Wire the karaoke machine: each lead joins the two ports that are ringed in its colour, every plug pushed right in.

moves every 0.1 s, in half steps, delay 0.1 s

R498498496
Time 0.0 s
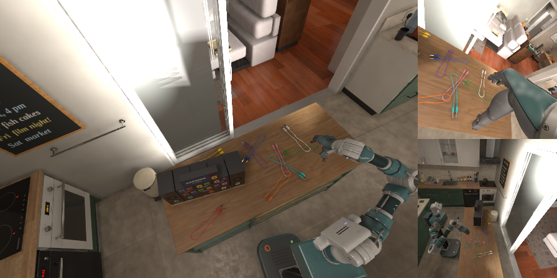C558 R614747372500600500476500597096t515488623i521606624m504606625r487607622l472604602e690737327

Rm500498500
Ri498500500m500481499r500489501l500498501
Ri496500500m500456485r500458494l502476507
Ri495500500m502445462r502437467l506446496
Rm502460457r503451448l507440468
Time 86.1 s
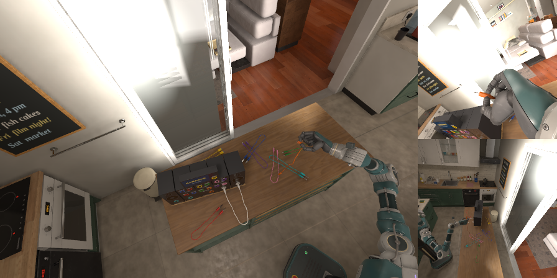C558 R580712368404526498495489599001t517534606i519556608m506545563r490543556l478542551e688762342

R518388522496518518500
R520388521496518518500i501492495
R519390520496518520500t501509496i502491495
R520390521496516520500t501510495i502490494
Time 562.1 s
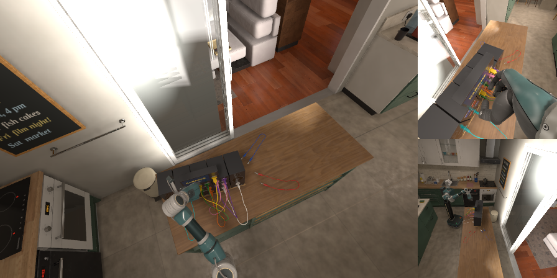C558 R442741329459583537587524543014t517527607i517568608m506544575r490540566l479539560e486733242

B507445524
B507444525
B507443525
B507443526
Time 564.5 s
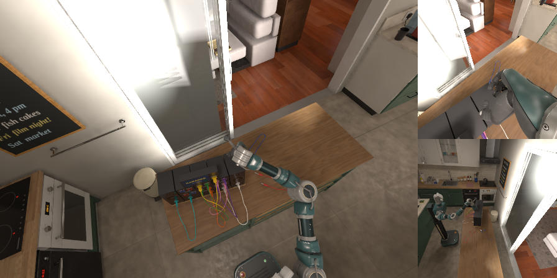C558 R500741377447583516559524577014t517527607i517568608m506544575r490540566l479539560e578733318

B506444524
B506445524
B507447524
B507448523
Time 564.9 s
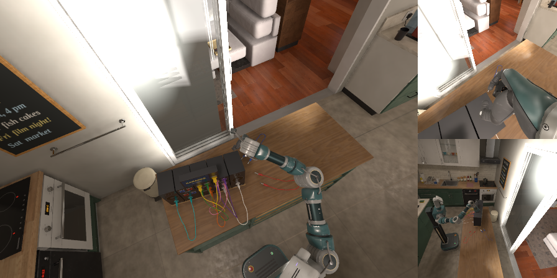C558 R507741387446583512554524581014t517527607i517568608m506544575r490540566l479539560e589733333

B506449523
B506451522
B506452521
B506454520
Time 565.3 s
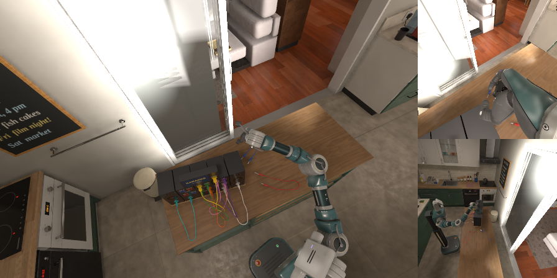C558 R513741396445583508548524584014t517527607i517568608m506544575r490540566l479539560e597733348

B505455520
B505457519
B505458518
B505460518
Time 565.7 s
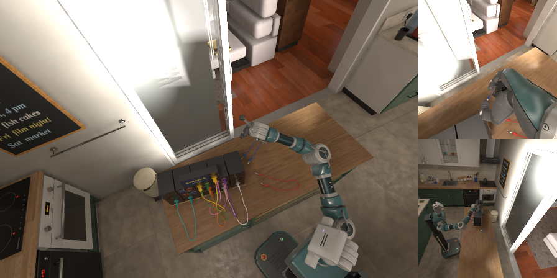C558 R517741405445583505543524587014t517527607i517568608m506544575r490540566l479539560e605733361

B504462517
B504464516
B504466515
B504468514
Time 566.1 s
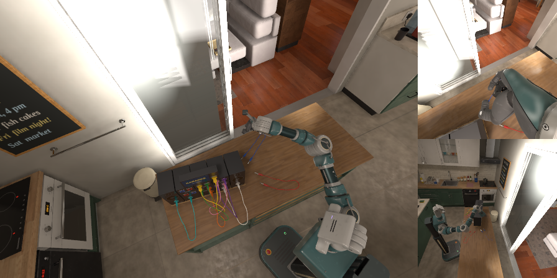C558 R521741412444583502539524589014t517527607i517568608m506544575r490540566l479539560e610733373

B503470513
B503473512
B503475512
B503477511
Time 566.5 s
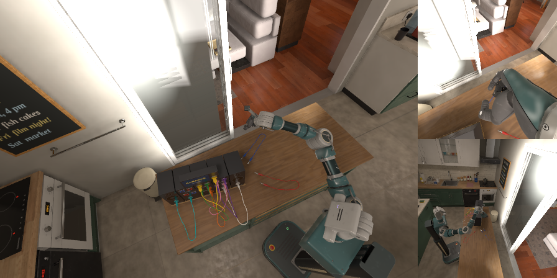C558 R523741418444583500536524590014t517527607i517568608m506544575r490540566l479539560e614733383

B502478510
B502480508
B501483507
B501485506
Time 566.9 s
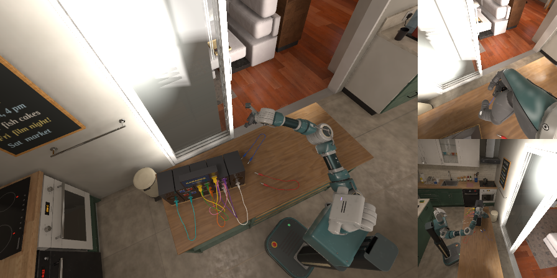C558 R525741423444583499533524591014t517527607i517568608m506544575r490540566l479539560e617733390

B501488506
B502490505
B501493504
B501495502
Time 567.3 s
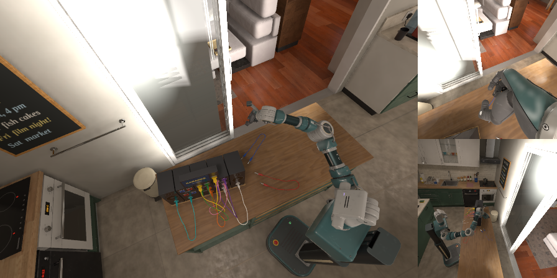C558 R526741425444583498532524592014t517527607i517568608m506544575r490540566l479539560e618733394

B500497501
hold
hold
hold
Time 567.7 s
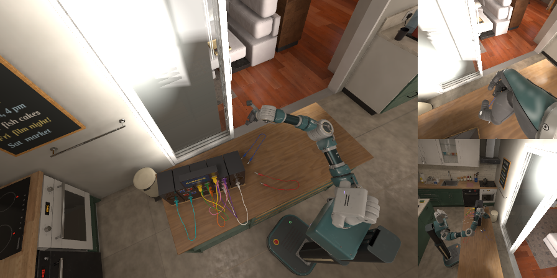C558 R526741426444583497531524592014t517527607i517568608m506544575r490540566l479539560e618733395

hold
hold
R501502497
R497514499500494500500
R489542505499482498500
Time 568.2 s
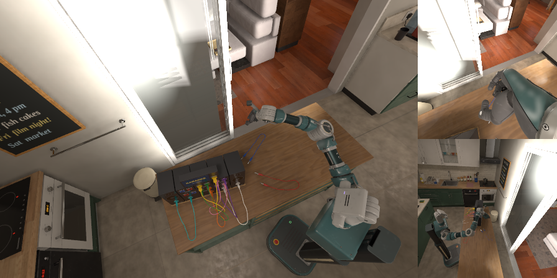C558 R526741426444583497531524592014t517527607i517568608m506544575r490540566l479539560e619733395

R484576513500470496500
R481610516500458496500
R485638514501448497500
R491660509503442501500e552586528
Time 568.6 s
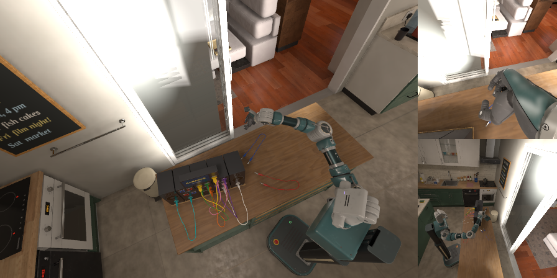C558 R522759428449584484509524597014t517527607i517568608m506544575r490540566l479539560e621741398

R502672499504438504500
R514676488506438508500
R527674482510440511500
R539662476511444512500
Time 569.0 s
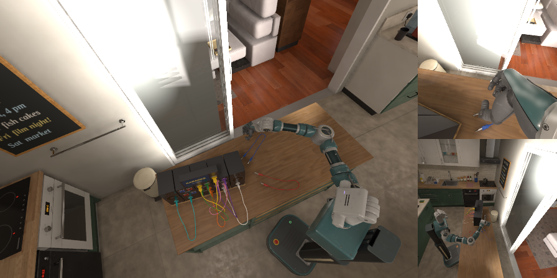C558 R524794428457584466467520592014t517527607i517568608m506544575r490540566l479539560e632760403

R546646470514452515500e574568496
R549624469514462515500
R547600469513470513500
R541574475511478512500
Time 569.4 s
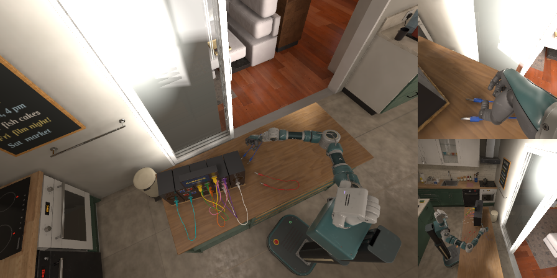C558 R533822422460583461438507578014t517527607i517568608m506544575r490540566l479539560e647774403

R530550480507484510500
R516526487504492504500
hold
R500500496
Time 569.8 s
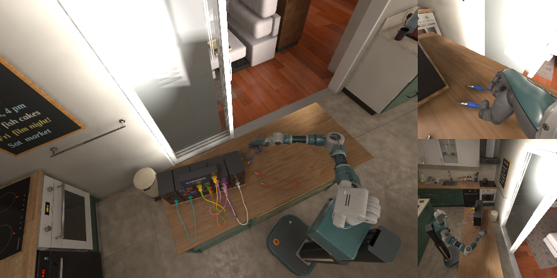C558 R539831419459583461431500572014t517527607i517568608m506544575r490540566l479539560e655779401

hold
hold
R501506497
R501516497
R500524496
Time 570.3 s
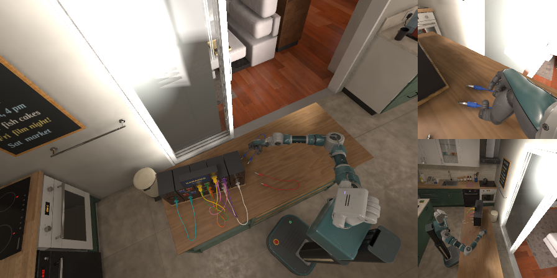C558 R539832419460583461431500572014t517527607i517568608m506544575r490540566l479539560e655779401

R500526496
R500524496
R501520497
R501512497
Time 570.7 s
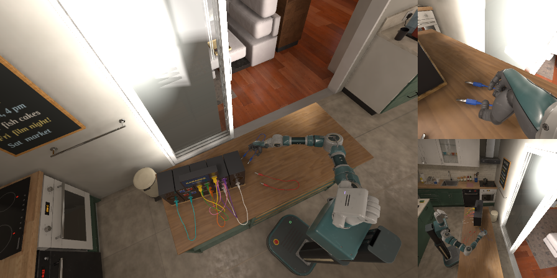C558 R539837419460583461431500572014t517527607i517568608m506544575r490540566l479539560e654781401

hold
hold
hold
hold
R494502483500502500500
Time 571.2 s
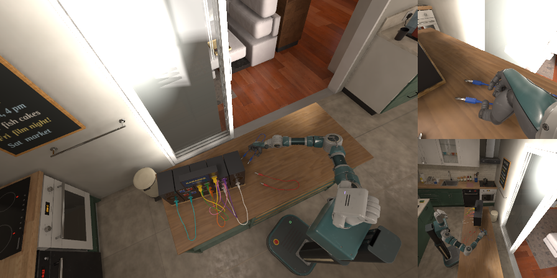C558 R539839419460583461431500572014t517527607i517568608m506544575r490540566l479539560e654782401

R487508471500506500500
R481520458500510500500
R480526456500512500500
R485524465
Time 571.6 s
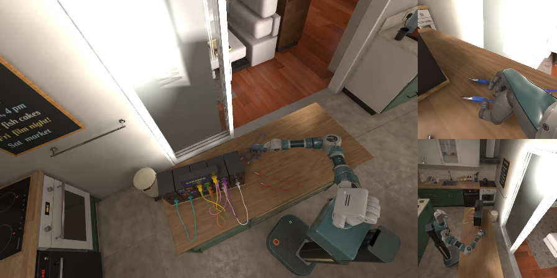C558 R536842414458583463435500576014t517527607i517568608m506544575r490540566l479539560e653784400

R493516481
hold
hold
hold
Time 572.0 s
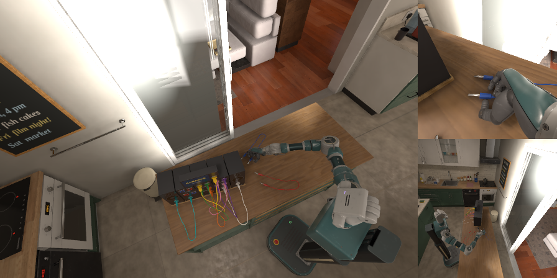C558 R534845411457583464436500577014t517527607i517568608m506544575r490540566l479539560e652787400

R498500496
R498504496
R500508496
R501508497
R501508497
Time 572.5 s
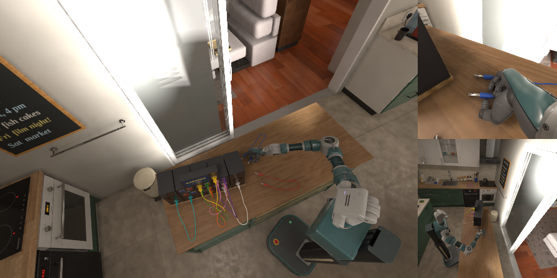C558 R534846410457583464436500577014t517527607i517568608m506544575r490540566l479539560e651787400

R501508497
R501498497
hold
Rl499501500
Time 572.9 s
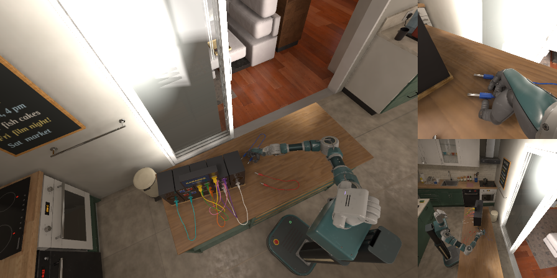C558 R534846411457583464436500577014t517527607i517568608m506544574r490540566l479539560e651787400

hold
hold
hold
hold
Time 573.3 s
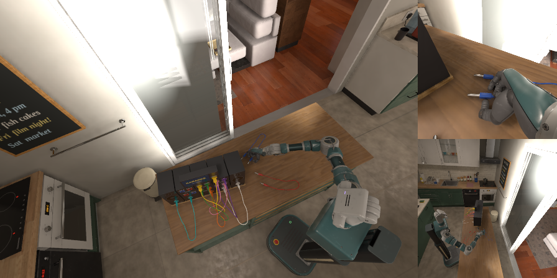C558 R534846411457583464436500577014t517527607i517568608m506544574r490540566l478539559e651787400

R500502496l501500500
R500506496
R500508496
R501508497
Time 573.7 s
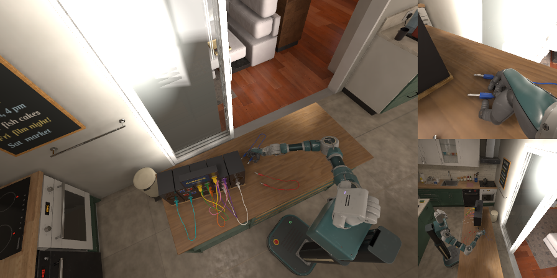C558 R534846411457583464436500577014t517527607i517568608m506544574r490540566l479539559e651787400

R500512496
R501498497500500500500
R500498496l500500501
hold
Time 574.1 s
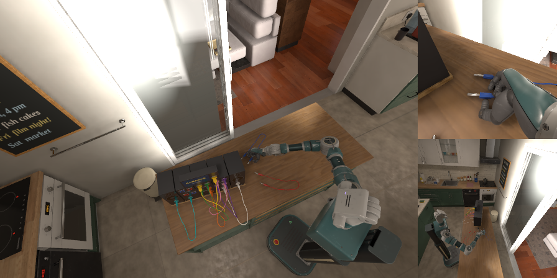C558 R534846411458584465436500577014t517527607i517568608m506544574r490540566l479539559e651788399

hold
hold
hold
Rt500503500i500497500
R500500496498500501500t500505500i501495500
